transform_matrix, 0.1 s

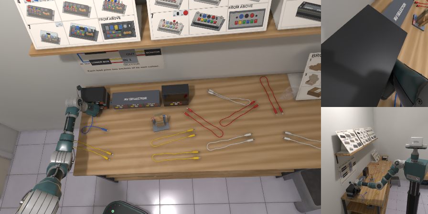R 351 -666 23, 45 4 -89, -81 -40 -43, 0, tips 11 36 105, 18 56 109, 7 45 63, -10 43 56, -22 42 51. Base. Camera -389 -351 1276, 24 -35 -91, -92 -37 -10
matrix: 0.372 -0.810 0.452 0.351 -0.916 -0.400 0.038 -0.666 0.150 -0.429 -0.891 0.023; gripper: 0.000; thumb: 0.011 0.036 0.105; index: 0.018 0.056 0.109; middle: 0.007 0.045 0.063; ring: -0.010 0.043 0.056; little: -0.022 0.042 0.051
base: 0.000 0.000 0.000

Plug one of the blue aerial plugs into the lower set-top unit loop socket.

matrix: 0.372 -0.809 0.455 0.356 -0.914 -0.404 0.031 -0.674 0.159 -0.428 -0.890 0.027; thumb: 0.020 0.057 0.092; index: 0.023 0.034 0.093; middle: 0.007 0.044 0.063; ring: -0.011 0.042 0.056; little: -0.021 0.042 0.051
